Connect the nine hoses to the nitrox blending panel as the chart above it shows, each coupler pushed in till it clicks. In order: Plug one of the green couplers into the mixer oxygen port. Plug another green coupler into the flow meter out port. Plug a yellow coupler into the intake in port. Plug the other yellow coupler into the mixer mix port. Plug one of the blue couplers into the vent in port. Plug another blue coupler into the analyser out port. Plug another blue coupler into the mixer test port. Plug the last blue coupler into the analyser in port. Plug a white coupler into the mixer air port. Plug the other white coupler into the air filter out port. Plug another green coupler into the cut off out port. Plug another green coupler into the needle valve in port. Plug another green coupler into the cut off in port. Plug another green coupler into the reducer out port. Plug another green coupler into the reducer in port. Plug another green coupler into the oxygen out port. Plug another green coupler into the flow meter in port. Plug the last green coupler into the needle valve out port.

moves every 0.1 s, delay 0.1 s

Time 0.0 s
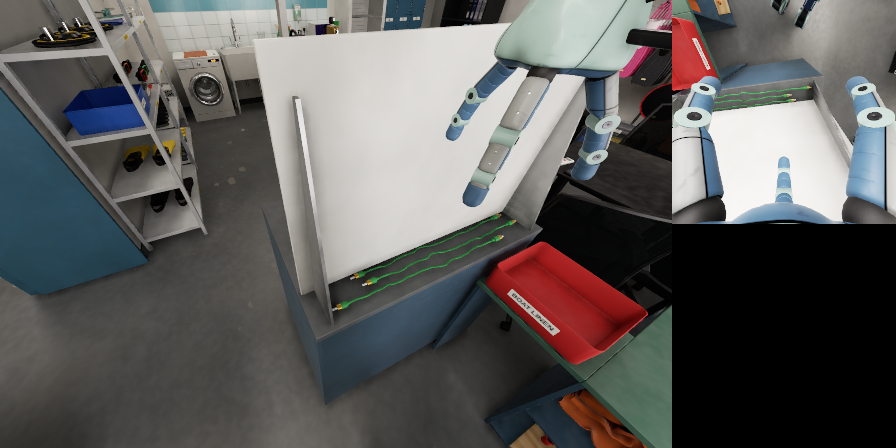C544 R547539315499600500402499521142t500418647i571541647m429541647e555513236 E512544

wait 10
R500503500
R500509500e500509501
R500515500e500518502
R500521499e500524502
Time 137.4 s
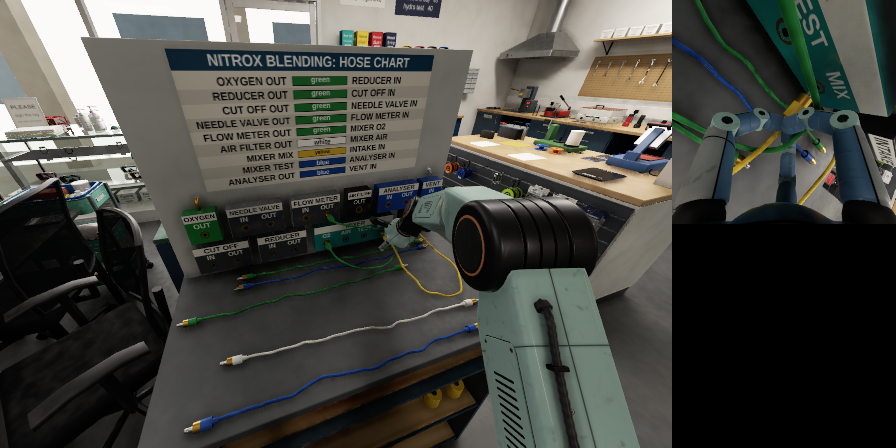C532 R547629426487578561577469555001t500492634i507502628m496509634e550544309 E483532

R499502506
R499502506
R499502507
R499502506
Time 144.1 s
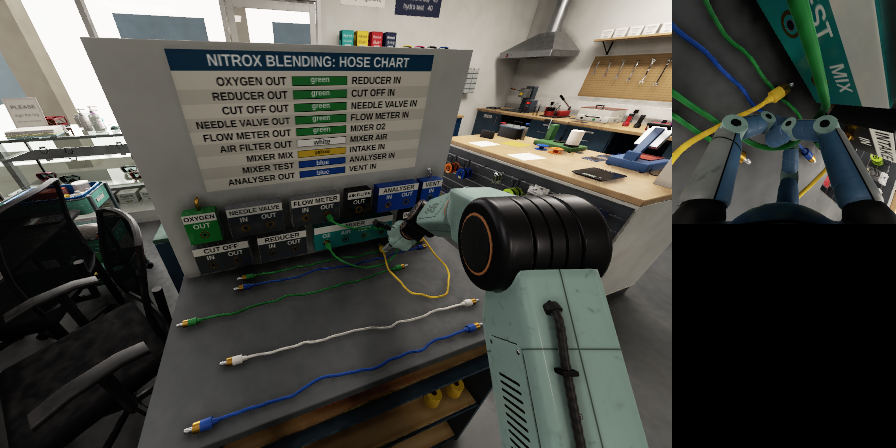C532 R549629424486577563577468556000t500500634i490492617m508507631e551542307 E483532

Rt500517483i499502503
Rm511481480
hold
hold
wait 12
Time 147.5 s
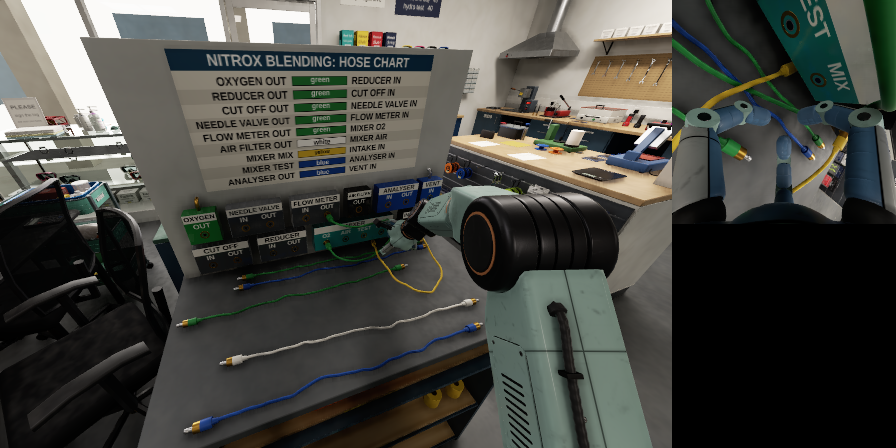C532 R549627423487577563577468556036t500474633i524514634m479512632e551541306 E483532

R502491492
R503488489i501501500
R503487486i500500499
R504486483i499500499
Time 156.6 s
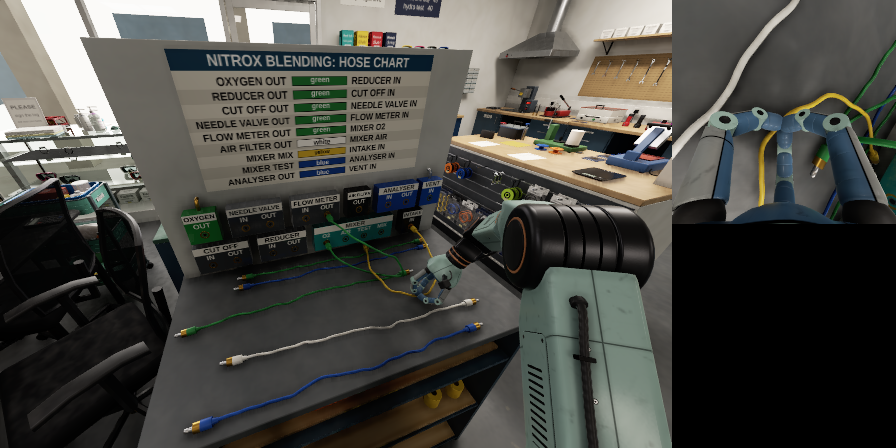C532 R561643380447585500457474586000t500491634i504501633m494504634e566546310 E483532

hold
R500495500
R500488499
R502482497t500516487i480489480m522487479
R506478495t500513490i484492485m517489484
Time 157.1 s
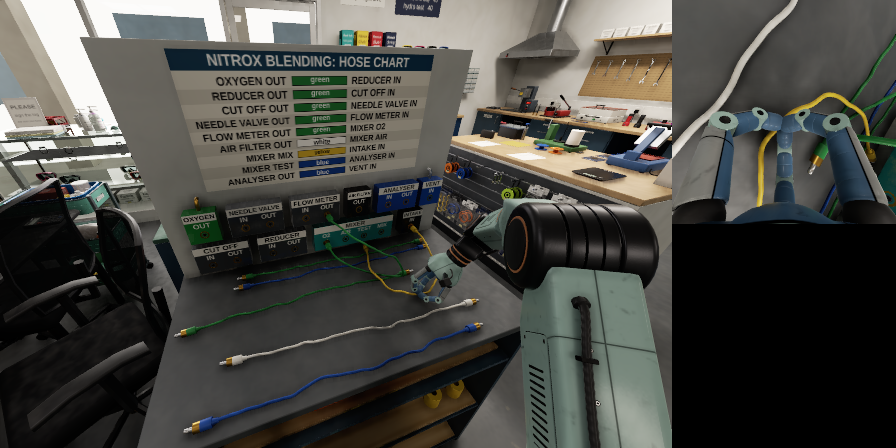C532 R561640379447585500457474586000t500491634i504501633m494505634e566544308 E483532

R510477492t500510492i488494489m514491488
R513478488
R515479487
R516479487i487494489
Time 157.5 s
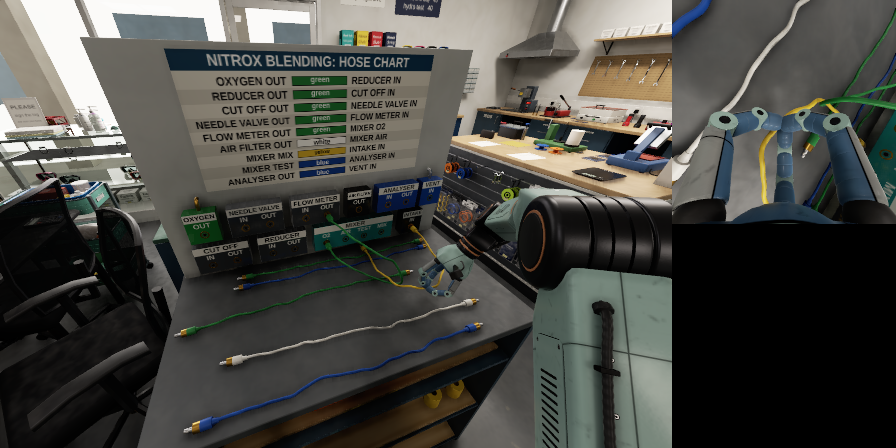C532 R565631376448585500457473586000t500491634i504501633m494505634e566541304 E483532

R516478490
R515476492
R514475495499500500500
R514474497
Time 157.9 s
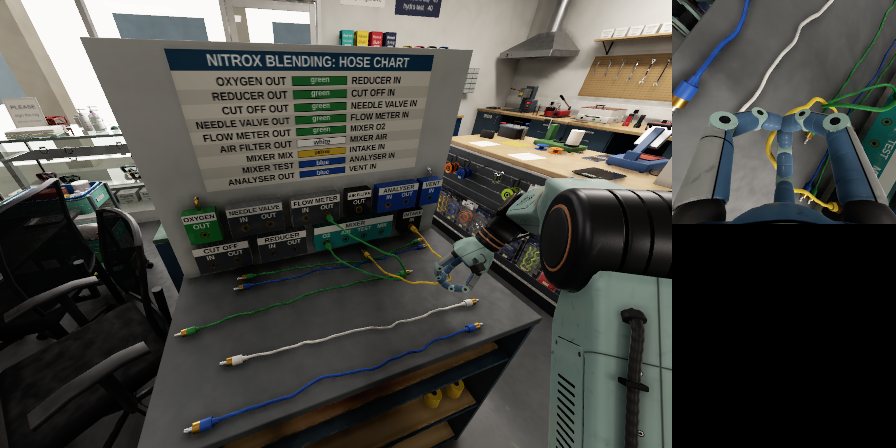C532 R571621372447585500457473586000t500491634i504501633m494505634e567537299 E483532

R513474500
R511473502
R510473504
R509473505
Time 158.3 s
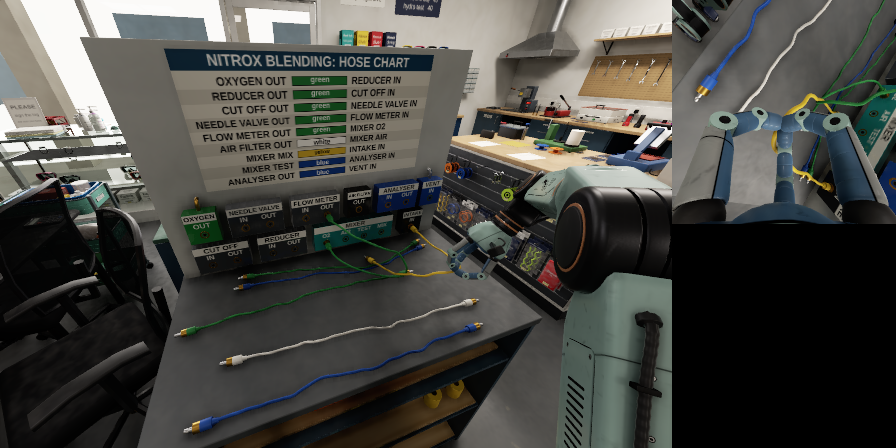C532 R577608372447585500457474586000t500491634i504501633m494505634e569536298 E483532

R507472507
R506473508t500511492i486493488m515490487
R504473509t500513490i484492485m518489484
R502473510t500515488i482491482m520487481
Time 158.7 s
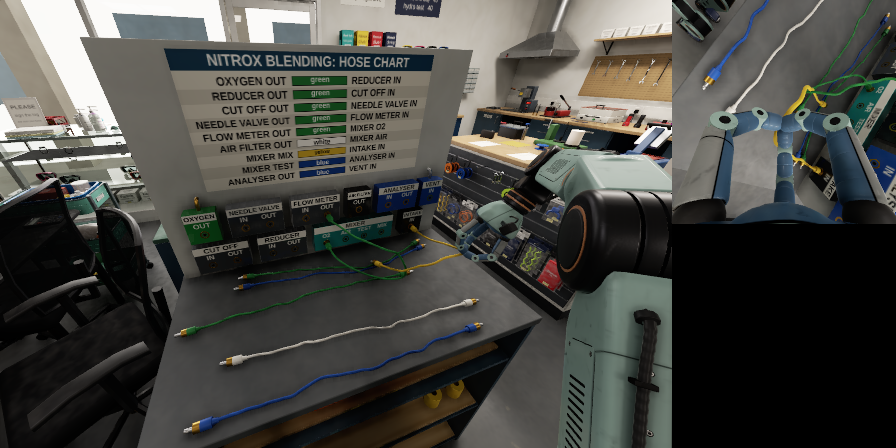C532 R580598375447585499457474586000t500491634i504501633m494505634e571538299 E483532

R500473512t500516486i480490479m522486478
R500474512t500518485i478489477m523485475
R499478511t500519483i476488474m525484472
R499482509
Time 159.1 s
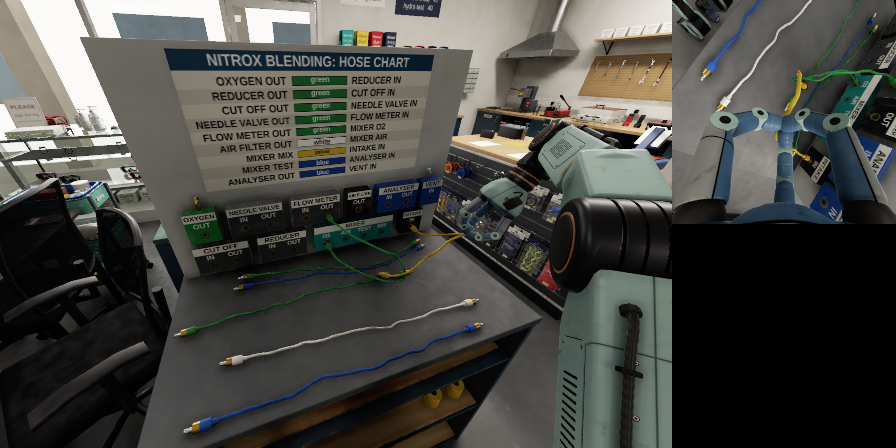C532 R581585380448585499457474586000t500491634i504501633m494505634e575543305 E483532

R499486506500501500500t500519483
R499490503
R499494501
hold
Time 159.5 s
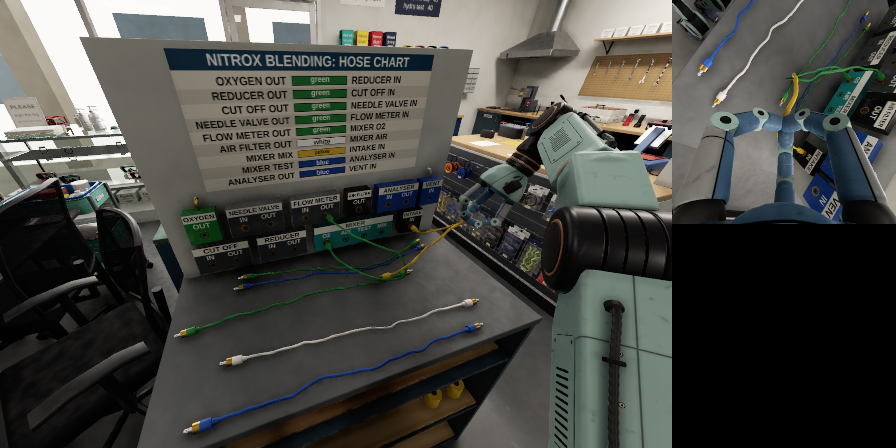C532 R580580383448585499457474587000t500491634i504501633m494506634e576546307 E483532

hold
hold
hold
R500500504500501501500
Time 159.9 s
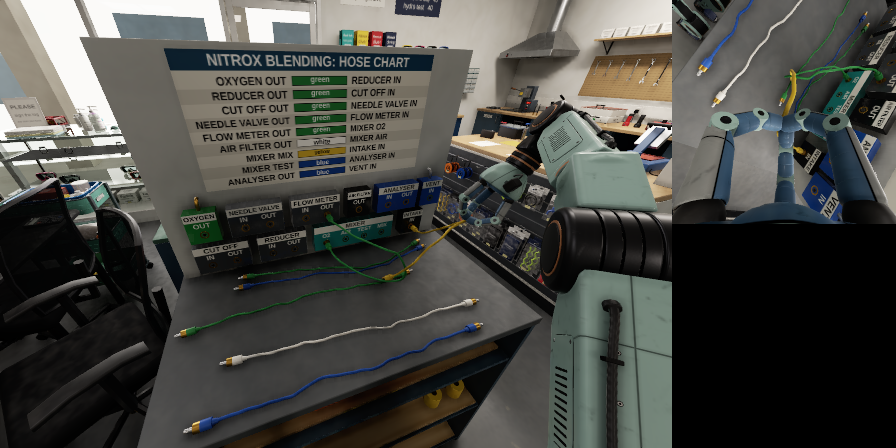C532 R580580383448585499457474587000t500492634i504501633m495506634e576547307 E483532

R500502510500502502500i476487474
R501503513500504504500
R501503514500505506500
R501503514501506507500t500516486i480490479m521485478
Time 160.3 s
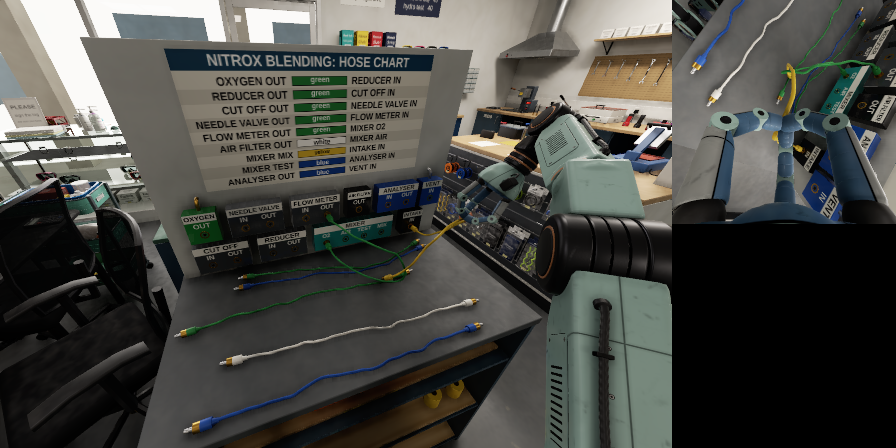C532 R580581387444583501462473588000t500491634i504501633m495506634e580553312 E483532

R502503515501506508500t500512490i484492485m517488484
R502502514501505507500t500512491i485493487m516488486
R502503513501504505500t500514489i482491484m518487483
R501502511501503504500t500515487i480490481m520486480
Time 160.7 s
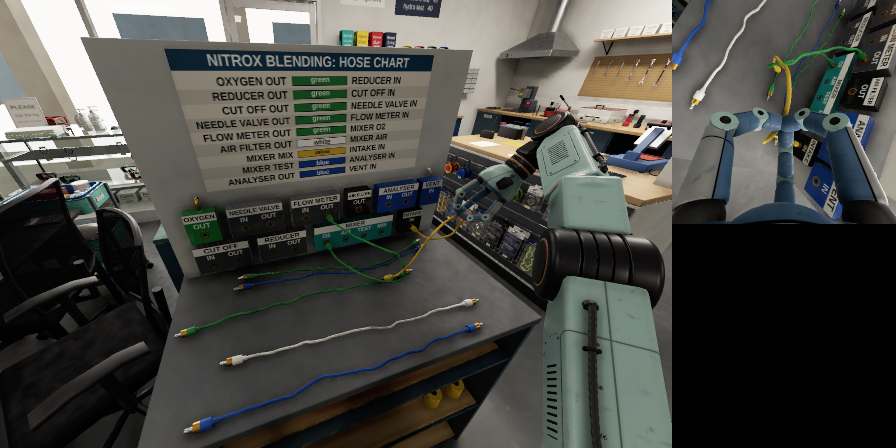C532 R581582394437577507472469591000t500491634i504501633m495505634e584561316 E483532

R500502509501503503500t500517486i478489478m522485477
Rt500514489i482491484m518487483
Rt500511491i485493487m515489486
Rt500510492i487494489m514490488
